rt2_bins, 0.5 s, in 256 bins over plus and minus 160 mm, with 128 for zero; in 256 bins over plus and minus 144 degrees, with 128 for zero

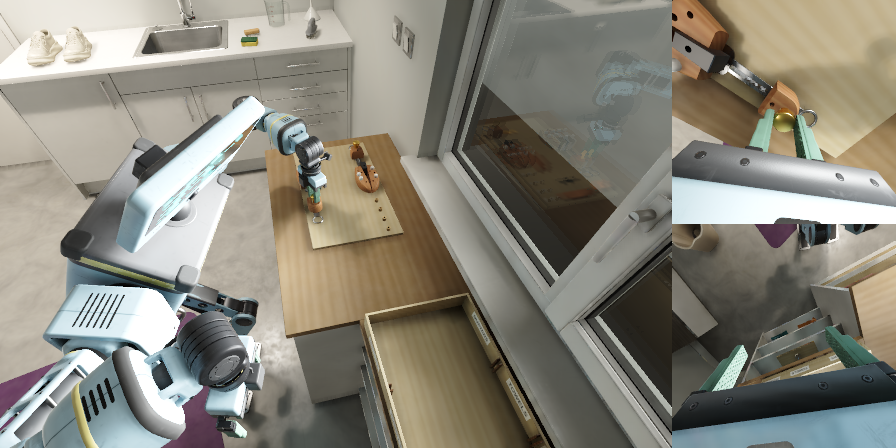R 362 -353 295, 0 0 -100, 0 100 0, 110. L 404 380 83, 0 0 -100, 62 -79 0, 28. Base. Camera 544 -526 945, -5 67 -74, 100 4 -2

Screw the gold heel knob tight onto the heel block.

0 128 128 128 128 128 128 0 128 128 128 128 128 120 219 128 128 128
